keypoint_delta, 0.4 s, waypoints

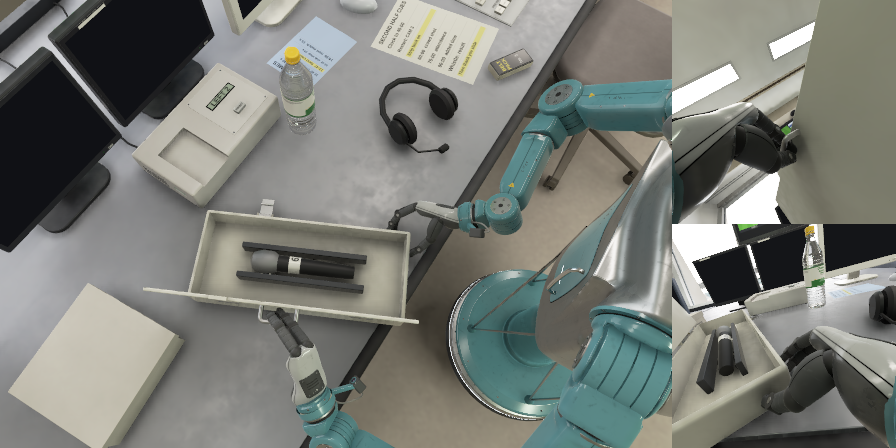R 134 985 339, -65 57 -49, -60 0 80, 51, tips 15 10 124, 21 80 125, 4 73 125. L -107 775 129, -56 16 81, -4 97 -22, 0, tips 14 -39 124, 22 -47 125, 4 -52 126. Camera 1740, -1 93 36, 100 1 0

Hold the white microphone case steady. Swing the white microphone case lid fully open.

R504500505505499492494499507t500495500i500506500m500508500 L498504494499505499499496501t500504500i500497501m500497500
